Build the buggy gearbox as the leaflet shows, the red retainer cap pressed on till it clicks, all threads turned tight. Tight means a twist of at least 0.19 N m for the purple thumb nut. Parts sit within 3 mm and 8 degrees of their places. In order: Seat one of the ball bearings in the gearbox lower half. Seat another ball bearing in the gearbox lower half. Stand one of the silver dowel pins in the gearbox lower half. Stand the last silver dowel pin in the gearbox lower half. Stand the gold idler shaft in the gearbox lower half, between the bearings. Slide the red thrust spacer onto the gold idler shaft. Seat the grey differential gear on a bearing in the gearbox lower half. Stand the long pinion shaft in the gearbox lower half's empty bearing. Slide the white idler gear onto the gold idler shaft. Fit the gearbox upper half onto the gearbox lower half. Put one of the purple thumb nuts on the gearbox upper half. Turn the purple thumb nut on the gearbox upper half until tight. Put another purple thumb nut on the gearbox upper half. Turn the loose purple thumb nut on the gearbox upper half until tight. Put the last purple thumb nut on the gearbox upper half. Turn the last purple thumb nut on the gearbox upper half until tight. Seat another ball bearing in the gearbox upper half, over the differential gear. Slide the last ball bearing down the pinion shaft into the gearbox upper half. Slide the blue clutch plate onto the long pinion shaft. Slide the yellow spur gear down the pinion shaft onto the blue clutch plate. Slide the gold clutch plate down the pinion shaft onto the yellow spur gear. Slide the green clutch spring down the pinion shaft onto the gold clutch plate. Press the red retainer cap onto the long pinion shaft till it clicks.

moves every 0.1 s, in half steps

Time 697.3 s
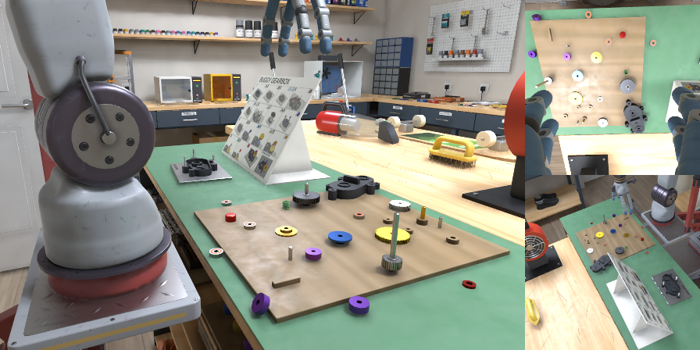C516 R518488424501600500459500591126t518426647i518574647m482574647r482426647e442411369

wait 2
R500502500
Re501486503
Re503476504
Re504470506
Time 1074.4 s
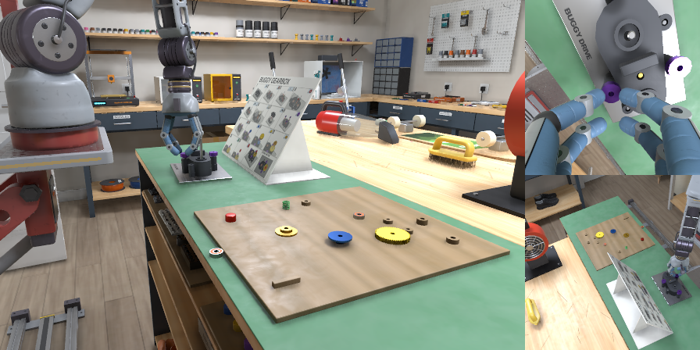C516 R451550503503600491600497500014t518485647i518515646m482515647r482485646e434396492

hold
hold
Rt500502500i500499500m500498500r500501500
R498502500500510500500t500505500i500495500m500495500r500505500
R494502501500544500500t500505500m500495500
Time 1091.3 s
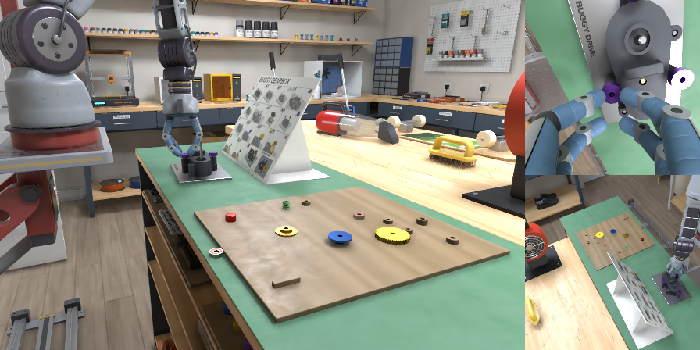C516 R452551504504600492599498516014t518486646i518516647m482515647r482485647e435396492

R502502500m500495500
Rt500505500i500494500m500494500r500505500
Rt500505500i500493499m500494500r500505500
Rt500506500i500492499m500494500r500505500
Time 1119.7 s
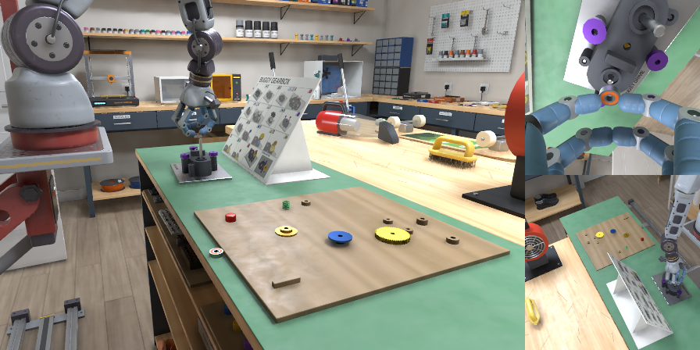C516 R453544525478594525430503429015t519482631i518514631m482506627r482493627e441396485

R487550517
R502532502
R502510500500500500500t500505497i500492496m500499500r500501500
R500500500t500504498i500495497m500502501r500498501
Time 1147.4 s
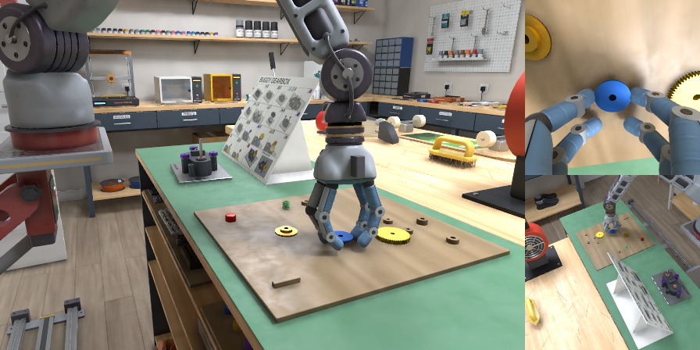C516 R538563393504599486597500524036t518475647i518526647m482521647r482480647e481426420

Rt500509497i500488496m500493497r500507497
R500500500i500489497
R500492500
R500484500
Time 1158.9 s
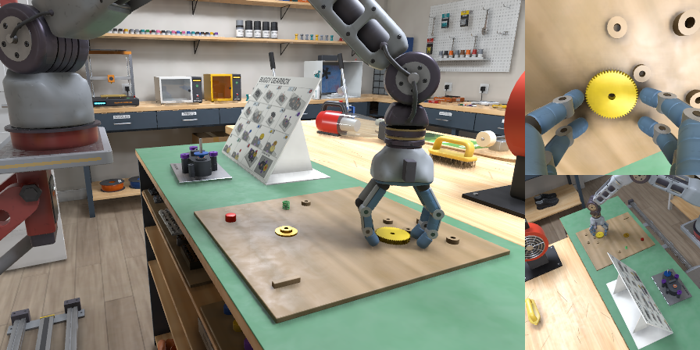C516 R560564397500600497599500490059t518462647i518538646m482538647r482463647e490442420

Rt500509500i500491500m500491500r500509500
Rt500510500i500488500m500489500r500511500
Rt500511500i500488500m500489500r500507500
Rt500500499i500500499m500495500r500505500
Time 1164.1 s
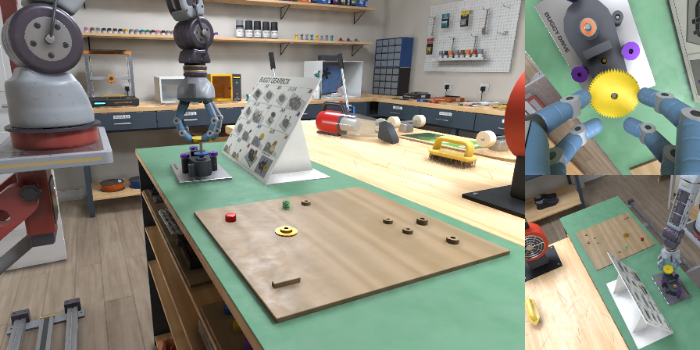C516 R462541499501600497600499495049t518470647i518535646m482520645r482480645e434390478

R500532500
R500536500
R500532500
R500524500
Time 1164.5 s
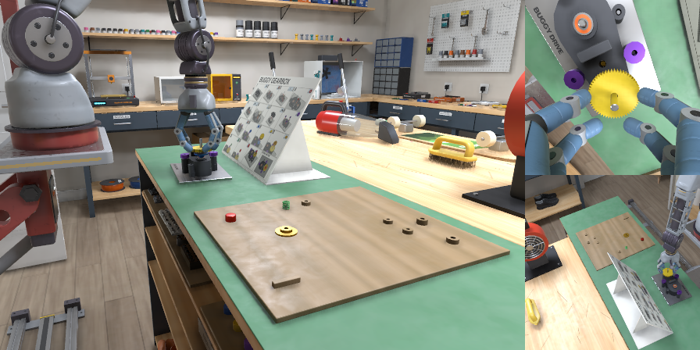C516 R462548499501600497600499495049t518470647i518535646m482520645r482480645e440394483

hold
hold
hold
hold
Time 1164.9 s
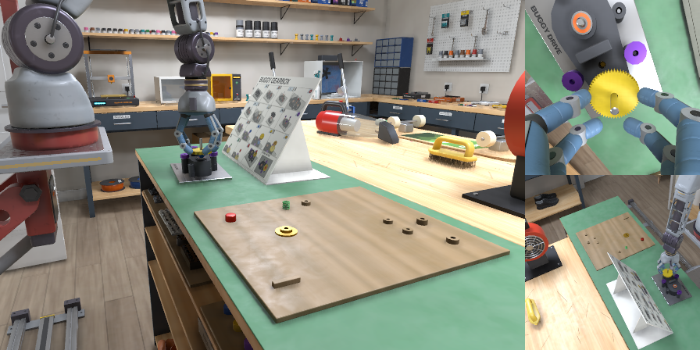C516 R463549499501600497600499495049t518470647i518535646m482520645r482480645e441395484

hold
Rt500505499i500493499
Rt500502500i500498500
Rt500499500i500501500
Rm500501500r500499500
Rt500499500i500501500m500502500r500498500
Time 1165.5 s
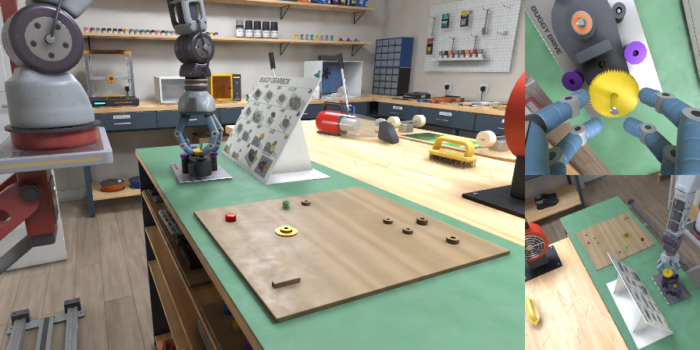C516 R463549499501600497600499495052t518468647i518537647m482520645r482480645e441395484

Rt500499500i500501500
Rt500497500i500503500m500504500r500496500
Rt500494500i500506500m500510501r500490501
Ri500506500m500514501r500486501
Ri500504500m500512501r500487501
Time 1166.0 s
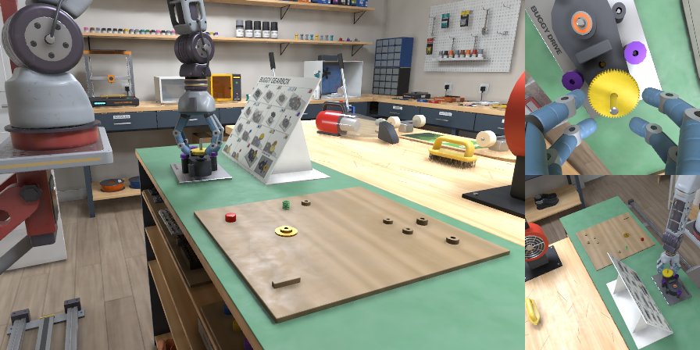C516 R463549499501600497600499495062t518463647i518541647m482529646r482471646e441395484

Ri500501500m500508501
Ri500499500
Rt500500499i500498500
Ri500497500
Ri500497500
Ri500497500
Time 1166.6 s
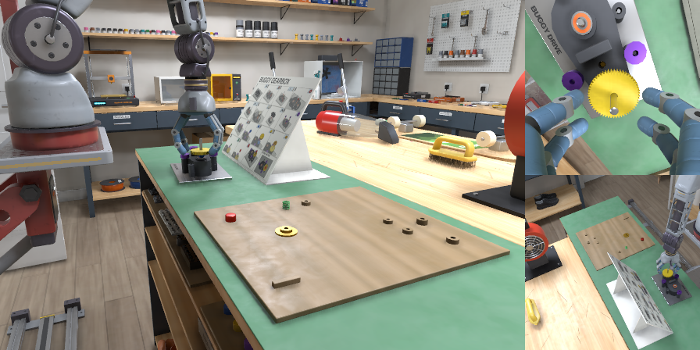C516 R463549499501600497600499495062t518462646i518541647m482537647r482463646e441395484

R500498500
R500478500
R503458494i500499500
R521448462500498500500
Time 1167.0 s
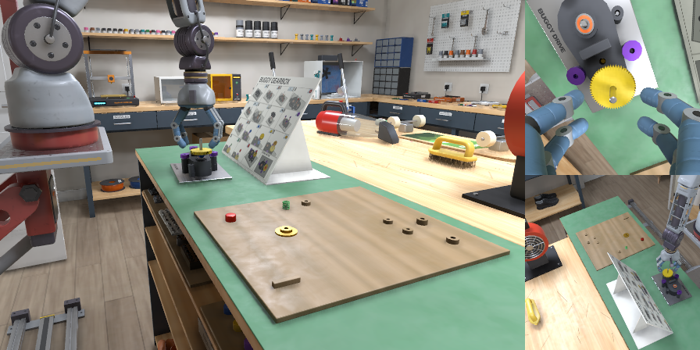C516 R463543498501600497600499496060t518462646i518538647m482537647r482463646e437392481

R542454426498496502500
R557468396498492502500
R566482386500490500500
R569490377500490498500
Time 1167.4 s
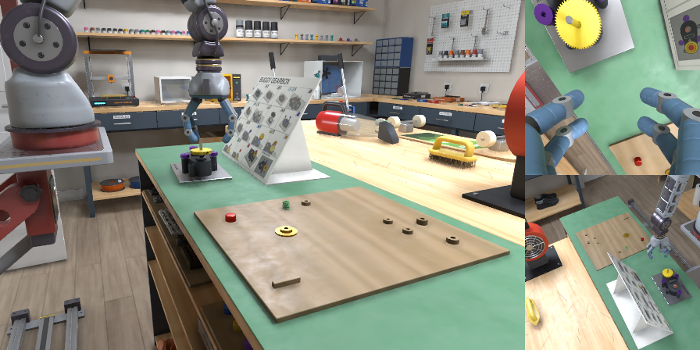C516 R475537476500600498600500501060t518462646i518538647m482537647r482463646e437388466

R569494375498490498500
R569500377496488500500
R571502377496488500500
R571500377498488498500
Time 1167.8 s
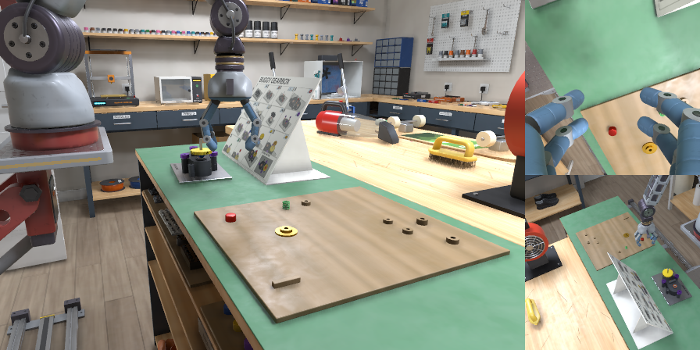C516 R490536450500600497600500509060t518462646i518538647m482537647r482463646e444390452

R569502375498488498500
R571504375496488500500
R571510375496488500500
R571518377498488498500
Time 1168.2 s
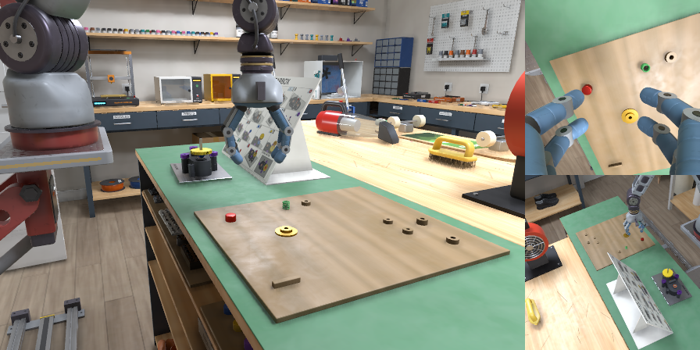C516 R502537428500600496599500517060t518462646i518538647m482537647r482463646e452394439

R568532381498490498500
R559550396496492500500
R549566417496492500500
R532568449498494498500
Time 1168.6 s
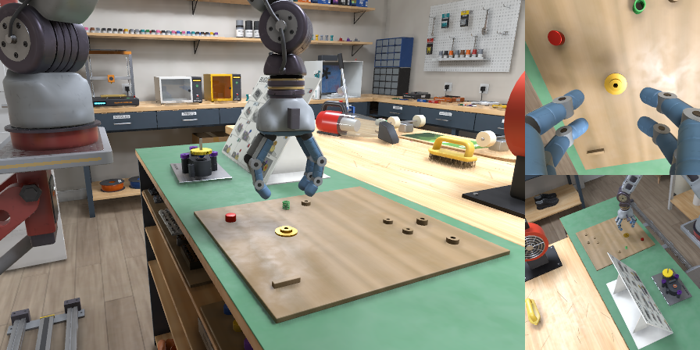C516 R515548404501600495597500524060t518462646i518538647m482537647r482463646e463405426

R516558476
R505532493
hold
R500502500
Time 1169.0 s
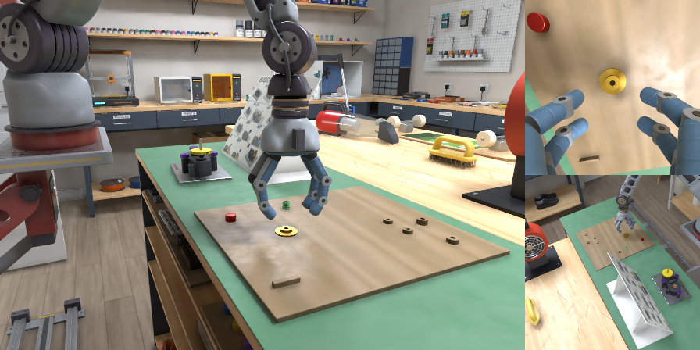C516 R516553402501600495597500524060t518462646i518538647m482537647r482463646e468411423

hold
hold
hold
R500512500t500503501i500496500m500496500r500503501
R500524500t500507501i500493500m500493500r500507501
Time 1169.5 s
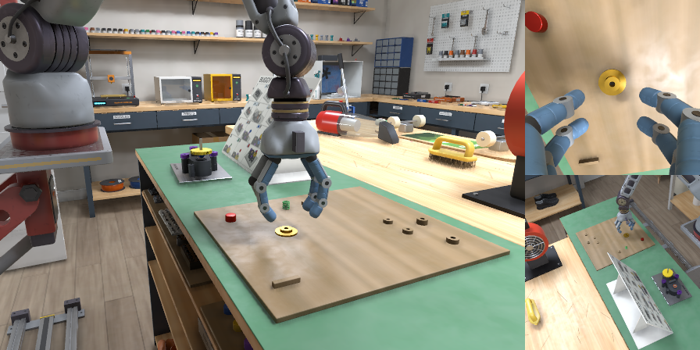C516 R516555403502600495597500524057t518464647i518536647m482536647r482464647e469411422

R500536500t500510500i500490500m500490500r500510500
R500540500t500505500i500495500m500495500r500505500
R500536500t500506500i500495500m500495500r500506500
R500524500t500502499i500497499m500497499r500503499
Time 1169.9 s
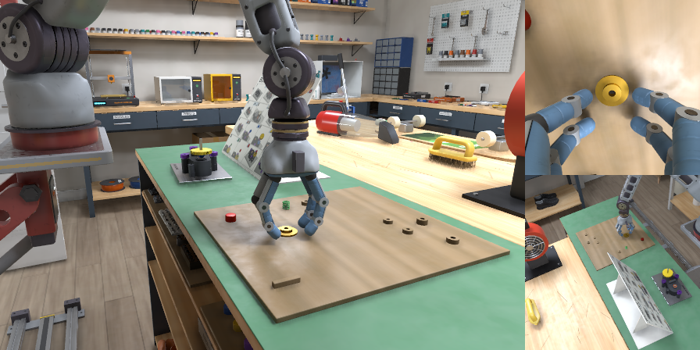C516 R516563402501600495597500524040t518472647i518529647m482528647r482472647e473416421

R500512500t500506498i500492498m500492498r500508498
Rt500502500i500497500m500498500r500502500
Rt500502500i500497500m500497500r500503500
Rt500504499i500496499m500495499r500505499
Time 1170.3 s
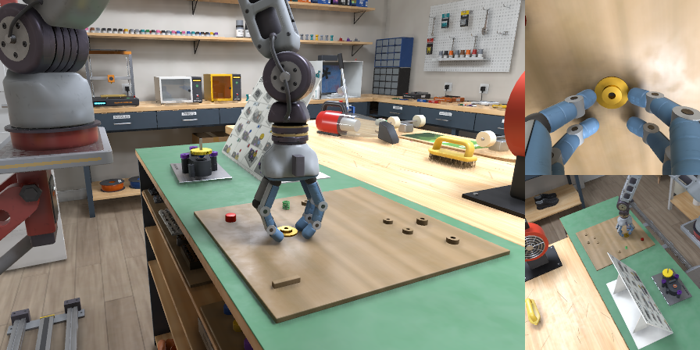C516 R516564402502600495597500524033t518476646i518524646m482524646r482476646e474417421

Rt500501500i500500501m500499500r500501500
Rt500503501i500497501m500497501r500503501
Rt500505501i500495501m500495501r500505501
Rt500509501i500494500m500496501r500504501
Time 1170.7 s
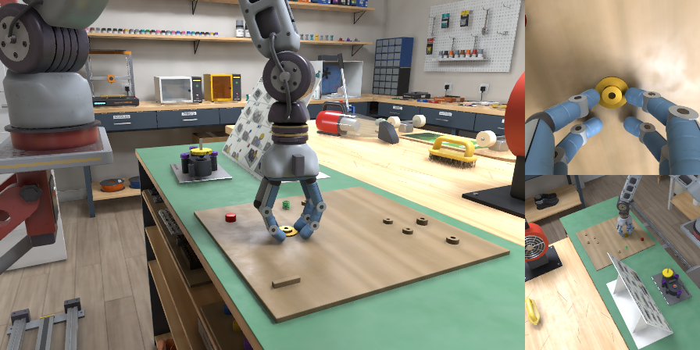C516 R516564403502600495597500524025t518480647i518521647m482519647r482481647e474417421

Rt500505500i500494500m500495500r500505500
Rt500505500i500494500m500495500r500505500
Rt500503499i500496499m500497499r500503499
R500504500t500507497i500492496m500494497r500506497
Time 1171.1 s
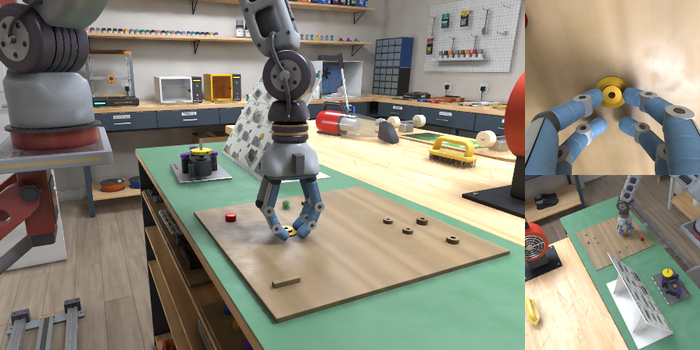C516 R516563403502600495597500524020t518483647i518519647m482514646r482486646e474417421

Ri500490496m500494497r500506497
hold
R500500500i500490497
hold
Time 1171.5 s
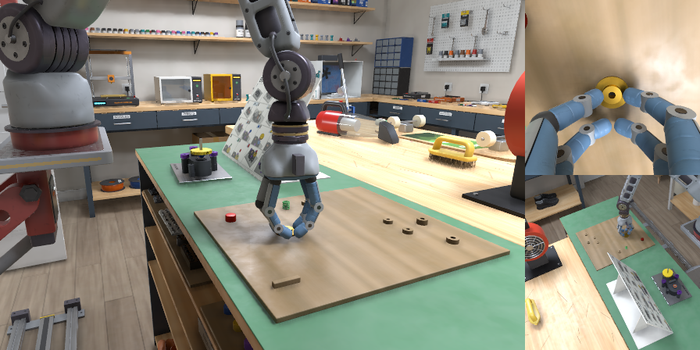C516 R516563403501600495597500524020t518483647i518519647m482509644r482491644e474417421

R500498500
R500492500
R500486502
R500480502
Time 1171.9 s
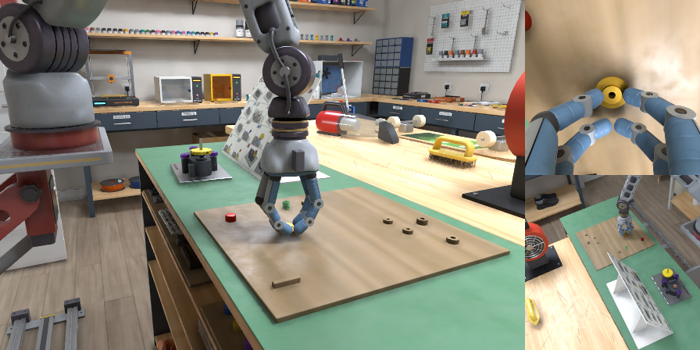C516 R516562403502600495597500524020t518483647i518519647m482509644r482491644e473416421

R500478500
R500484500
R500494500
hold
hold
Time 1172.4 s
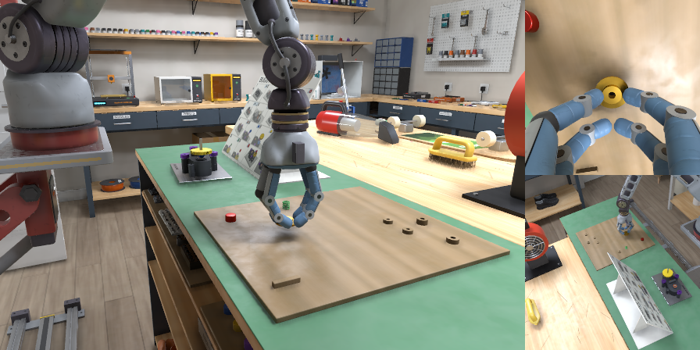C516 R516559403502600495597500524020t518483647i518519647m482509644r482491644e471414422

R500476500
R497450506
R488420521
R478406542
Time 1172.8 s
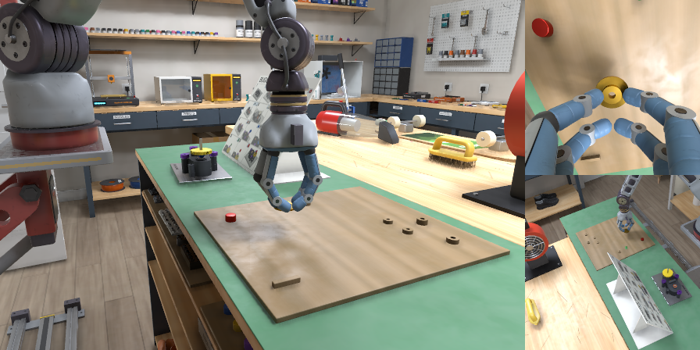C516 R516552404502600495597500524020t518483647i518519647m482509644r482491644e465407425

R462408572
R448426595
R438448612
R434468618
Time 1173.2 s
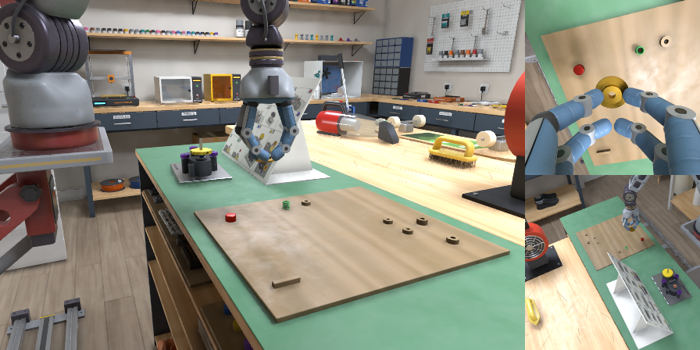C516 R505533423502600495597499524020t518483647i518519647m482509644r482491644e450394437

R433486623502500502500
R431494623
R431498625
R433500625
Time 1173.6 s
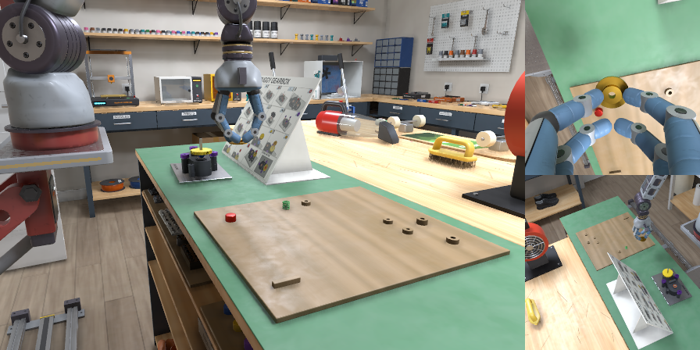C516 R491531449502600495597499524020t518483647i518519647m482509644r482491644e440388450

R431502625502502502500
R431502625
R431504625
R433506625
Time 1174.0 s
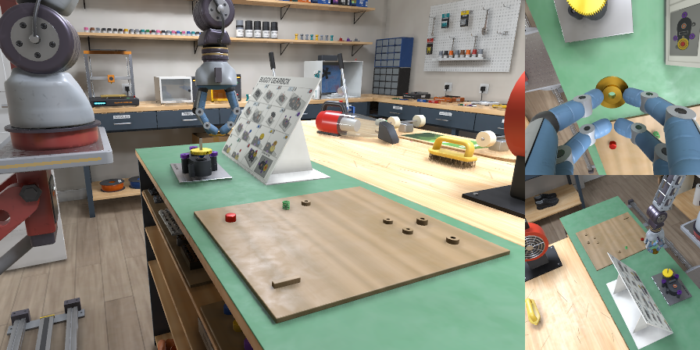C516 R477531475502600495597500523020t518483647i518519647m482509644r482491644e433386462

R438510616
R445514603
R461522576
R474526549
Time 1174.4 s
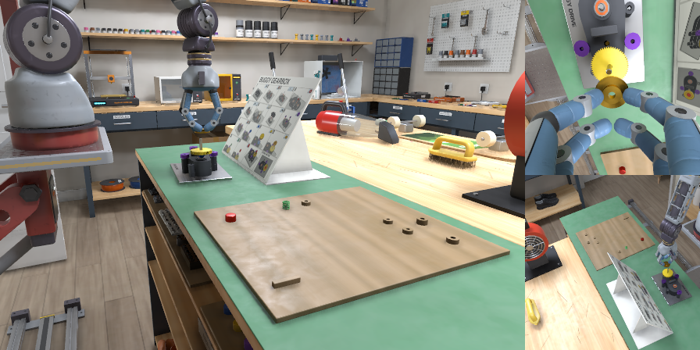C516 R465534496502600495597500523020t518483647i518519647m482509644r482491644e430387473

R490518523
R497506508
hold
hold
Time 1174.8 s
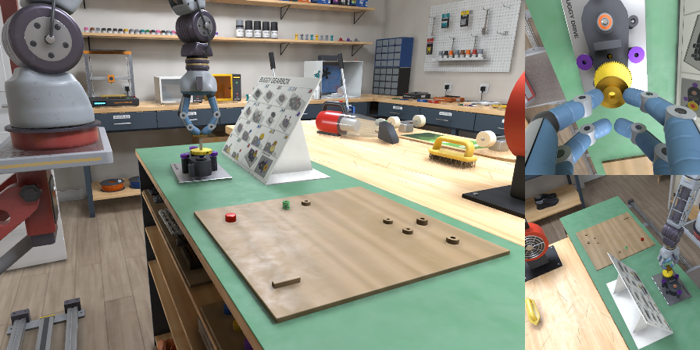C516 R464536499501600496597500523020t518483647i518519647m482509644r482491644e431388476

R502508502
R502514502
R502514502
R500510500
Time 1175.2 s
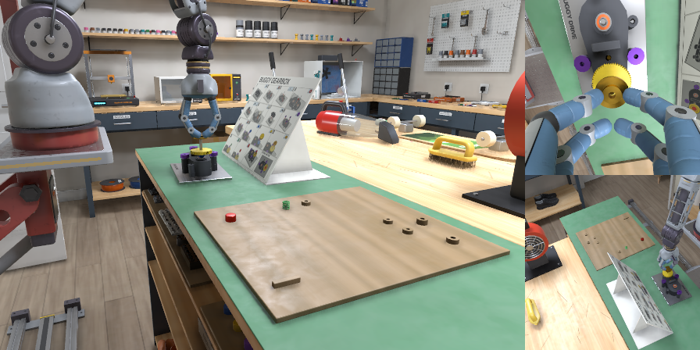C516 R464538499501600496597500523020t518483647i518519647m482509644r482491644e433390477

R500508500
hold
hold
hold
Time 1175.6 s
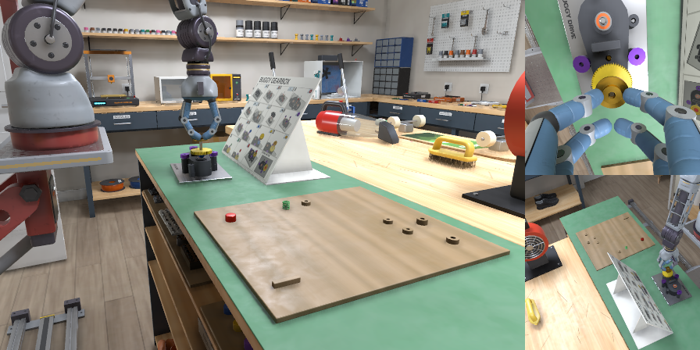C516 R464539499501600496597500523020t518483647i518519647m482509644r482491644e434390478

R500514500
R500528500
R500534500
R500530500
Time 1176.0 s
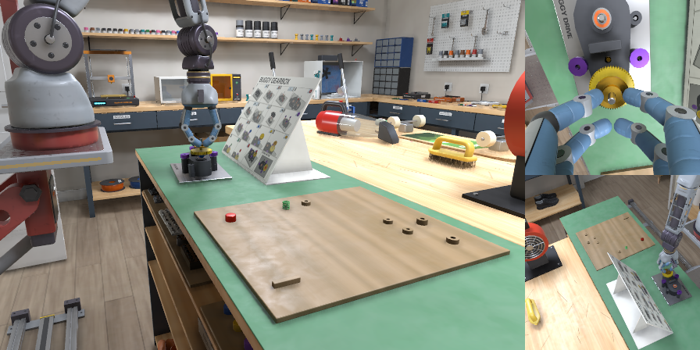C516 R464545499501600496597500523020t518483647i518519647m482509644r482491644e438393481

R500520500
hold
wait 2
Rt500506498i500492497m500501500r500499500
Rt500501499i500497499m500506502r500493502
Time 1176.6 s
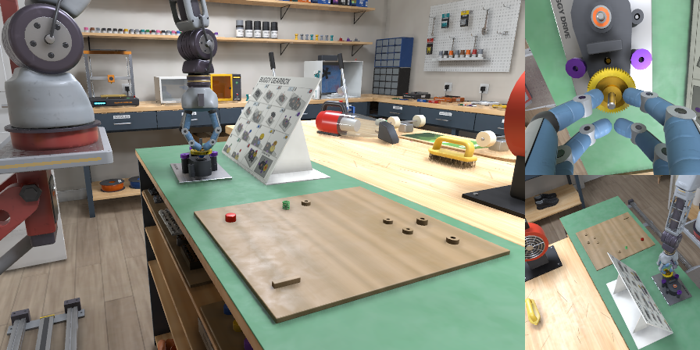C516 R464546499501600496597500523020t518483647i518519647m482509644r482491644e440394483

Rt500495500i500502500m500512503r500488503
Rt500493500i500504500m500513503r500487503
Rt500493500i500505500
Rm500505500
